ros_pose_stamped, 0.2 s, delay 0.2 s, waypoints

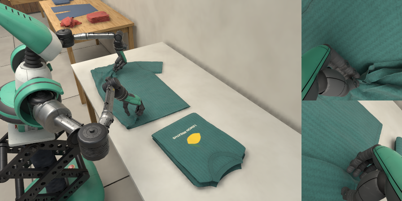R 456 -190 40, -7 0 -100, 100 -1 -7, 29, tips 15 25 124, 21 68 125, 4 68 125, -13 69 122, -27 71 109. L 537 267 45, -69 0 -73, -73 0 69, 0, tips 14 -40 125, 21 -51 126, 4 -51 126, -13 -47 122, -28 -49 109. Base. Camera 138 -1044 793, 35 72 -60, 88 -47 -4
right_pose: {position: {x: 0.4565, y: -0.1896, z: 0.0405}, orientation: {x: -0.709, y: -0.704, z: 0.025, w: 0.024}}
right_gripper: {position: 0.0285}
right_thumb: {thumb_x: 0.0149, thumb_y: 0.0249, thumb_z: 0.1238}
right_index: {index_x: 0.0209, index_y: 0.0684, index_z: 0.1252}
right_middle: {middle_x: 0.0039, middle_y: 0.0683, middle_z: 0.1252}
right_ring: {ring_x: -0.0127, ring_y: 0.0689, ring_z: 0.1217}
right_little: {little_x: -0.0272, little_y: 0.0707, little_z: 0.1095}
left_pose: {position: {x: 0.5372, y: 0.2667, z: 0.0446}, orientation: {x: 0.658, y: -0.656, z: -0.263, w: 0.259}}
left_gripper: {position: 0.0000}
left_thumb: {thumb_x: 0.0140, thumb_y: -0.0404, thumb_z: 0.1249}
left_index: {index_x: 0.0213, index_y: -0.0514, index_z: 0.1260}
left_middle: {middle_x: 0.0039, middle_y: -0.0505, middle_z: 0.1256}
left_ring: {ring_x: -0.0125, ring_y: -0.0467, ring_z: 0.1221}
left_little: {little_x: -0.0275, little_y: -0.0489, little_z: 0.1090}
base: {forward: 0.0000, left: 0.0000, turn_left: 0.000}

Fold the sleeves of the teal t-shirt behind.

right_pose: {position: {x: 0.4538, y: -0.1878, z: 0.0390}, orientation: {x: -0.710, y: -0.705, z: 0.001, w: 0.000}}
right_gripper: {position: 0.0287}
right_thumb: {thumb_x: 0.0143, thumb_y: 0.0254, thumb_z: 0.1239}
right_index: {index_x: 0.0206, index_y: 0.0683, index_z: 0.1258}
right_middle: {middle_x: 0.0039, middle_y: 0.0684, middle_z: 0.1252}
right_ring: {ring_x: -0.0126, ring_y: 0.0690, ring_z: 0.1217}
right_little: {little_x: -0.0271, little_y: 0.0709, little_z: 0.1095}
left_pose: {position: {x: 0.5366, y: 0.2664, z: 0.0450}, orientation: {x: 0.659, y: -0.657, z: -0.262, w: 0.257}}
left_thumb: {thumb_x: 0.0194, thumb_y: -0.0769, thumb_z: 0.1054}
left_index: {index_x: 0.0188, index_y: -0.0294, index_z: 0.1160}
left_middle: {middle_x: 0.0048, middle_y: -0.0407, middle_z: 0.1201}
left_little: {little_x: -0.0271, little_y: -0.0488, little_z: 0.1087}
base: {forward: -0.0002, left: 0.0000, turn_left: 0.000}
